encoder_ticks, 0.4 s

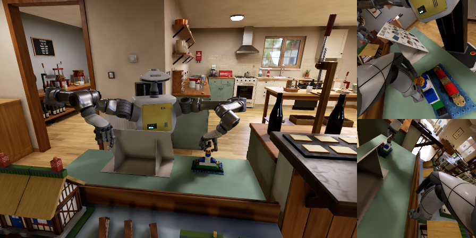R joints 126 112 -107 133 115 -58 -2, 464 -358 259, -2 -1 -100, 71 70 -2, 34, tips 13 16 134, 16 86 135, 7 47 80, -11 43 71. L joints 76 70 -62 114 130 -75 -62, 514 187 133, 0 0 -100, 50 87 -1, 16, tips 16 -27 122, 18 -70 123, 7 -49 68, -11 -47 60. Torso joints 545. Base. Camera 1336 -342 637, -88 37 -30, 38 92 0
3481,3318,832,3567,3358,1387,2030,34,13,16,134,16,86,135,7,47,80,-11,43,71,2909,2839,1345,3346,3524,1196,1342,16,16,-27,122,18,-70,123,7,-49,68,-11,-47,60,545,0,0,2048

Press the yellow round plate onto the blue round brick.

3481,3319,832,3567,3358,1388,2031,34,13,16,134,16,86,136,7,47,80,-11,43,71,2908,2848,1355,3318,3537,1167,1319,25,15,-22,122,17,-78,123,7,-48,78,-11,-44,69,545,0,0,2048
